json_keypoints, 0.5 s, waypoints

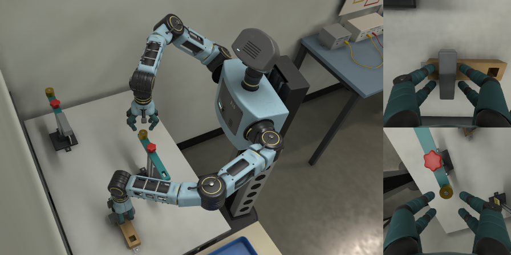R 460 -22 1085, -1 -1 -100, 98 -19 -1, 44, tips 19 -30 131, 19 30 131, -19 30 131, -19 -30 131. L 594 202 853, 0 0 -100, -19 98 0, 43, tips 19 30 131, 19 -30 131, -19 -30 131, -19 30 131. Base. Camera 698 829 2125, -30 -58 -76, -94 33 12
{"right": {"points": [462.1, -21.1, 1204.8, 429.1, -16.1, 1085.2, 491.6, -28.3, 1084.4], "thumb": [19.0, -29.8, 131.0], "index": [18.6, 30.1, 130.9], "middle": [-18.6, 30.1, 131.1], "ring": [-18.6, -29.8, 131.3]}, "left": {"points": [593.6, 202.3, 972.9, 587.8, 232.8, 852.8, 600.0, 170.7, 853.1], "thumb": [18.6, 29.6, 131.1], "index": [18.6, -29.9, 131.4], "middle": [-18.6, -29.9, 131.4], "ring": [-18.6, 29.7, 131.1]}, "base": [0.0, 0.0, 0.000]}

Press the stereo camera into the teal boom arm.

{"right": {"points": [462.6, -59.2, 1260.8, 431.8, -53.1, 1140.8, 493.6, -65.1, 1140.8], "thumb": [19.0, -29.6, 130.9], "index": [18.6, 30.2, 130.8], "middle": [-18.6, 29.5, 131.1], "ring": [-18.6, -29.7, 131.4]}, "left": {"points": [594.2, 201.8, 969.3, 587.9, 233.2, 849.4, 600.1, 171.3, 849.2], "thumb": [18.6, 29.4, 131.1], "index": [18.6, -30.3, 131.4], "middle": [-18.6, -29.9, 131.5], "ring": [-18.6, 29.8, 131.1]}, "base": [-0.2, 0.3, 0.000]}
